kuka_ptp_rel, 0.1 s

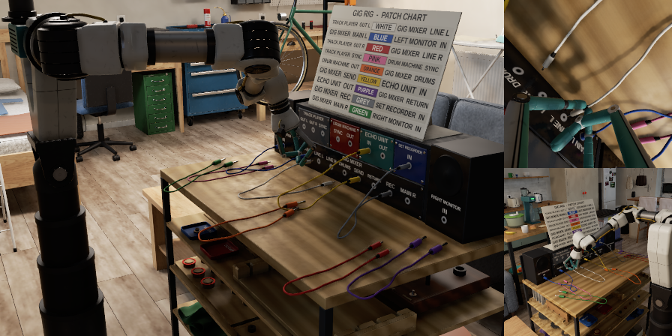R joints 91 21 -116 91 68 -59 -30, 697 -38 21, 34 1 -94, -34 93 -12, 28, tips 0 -10 175, -38 -22 123, -6 5 173. Torso joints 411. Base. Camera -212 -1421 569, 45 84 -31, 88 -48 -2

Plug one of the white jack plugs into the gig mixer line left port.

PTP_REL {A1 -0.07, A2 -0.09, A3 0.03, A4 -0.21, A5 0.04, A6 0.04, A7 -0.11}
GRIP(24.2)
